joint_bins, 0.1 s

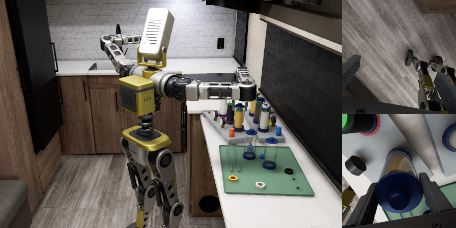R joints 94 60 -91 104 -88 92 9, 436 -281 174, 0 0 -100, 59 -81 0, 58. L joints -7 116 17 107 117 -91 22, 359 395 296, 0 0 -100, 0 -100 0, 110. Torso joints 482. Base. Camera -1020 -1314 862, 62 69 -38, 74 -67 -1

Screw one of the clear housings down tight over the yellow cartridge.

127 128 129 128 128 129 172 130 128 128 128 128 128 128 128 255 128 128 128 128
